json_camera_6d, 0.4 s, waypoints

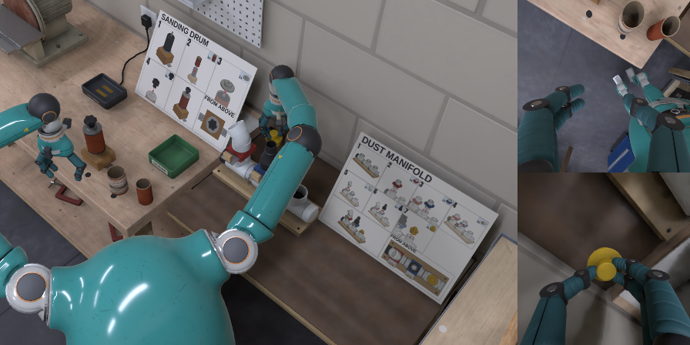R 52 -128 1956, -6 63 77, -100 1 -9, 17, tips 0 -16 145, 12 19 146, -12 17 146. L -507 2 1602, -4 64 77, 96 22 -14, 55, tips 0 37 146, 12 -35 146, -12 -36 147. Base. Camera 1478, 4 -65 -76
{"right": {"position": [0.052, -0.128, 1.956], "rotation": [0.065, 0.773, -0.631, -0.996, 0.009, -0.091], "gripper": 0.017, "thumb": [0.000, -0.016, 0.145], "index": [0.012, 0.019, 0.146], "middle": [-0.012, 0.017, 0.146]}, "left": {"position": [-0.507, 0.002, 1.602], "rotation": [0.261, -0.733, 0.628, 0.965, 0.224, -0.139], "gripper": 0.055, "thumb": [0.000, 0.037, 0.146], "index": [0.012, -0.035, 0.146], "middle": [-0.012, -0.036, 0.147]}, "base": [0.000, 0.000, 0.000]}

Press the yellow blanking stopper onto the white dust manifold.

{"right": {"position": [0.090, -0.108, 1.875], "rotation": [0.062, 0.828, -0.557, -0.997, 0.032, -0.064], "gripper": 0.003, "thumb": [0.000, 0.008, 0.133], "index": [0.012, -0.001, 0.139], "middle": [-0.012, -0.001, 0.139]}, "left": {"position": [-0.507, 0.002, 1.601], "rotation": [0.261, -0.734, 0.627, 0.965, 0.224, -0.139], "gripper": 0.056, "thumb": [0.000, 0.036, 0.146], "index": [0.012, -0.036, 0.146], "middle": [-0.012, -0.036, 0.147]}, "base": [0.000, 0.000, 0.000]}
